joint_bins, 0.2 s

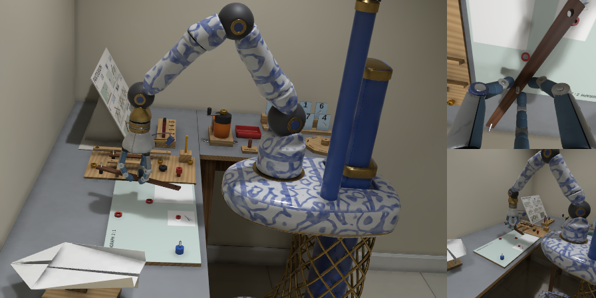R joints -18 29 -14 112 9 40 -72, 483 42 94, 0 -1 -100, 35 94 -1, 25, tips 0 -23 147, 18 11 147, -15 10 146. Torso joints 532. Base. Camera 420 1538 862, -11 -91 -40, -99 7 10

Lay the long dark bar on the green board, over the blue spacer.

104 127 127 128 130 130 170 19 128 128 128 128 128 128 128 128 128 128 128 128 128
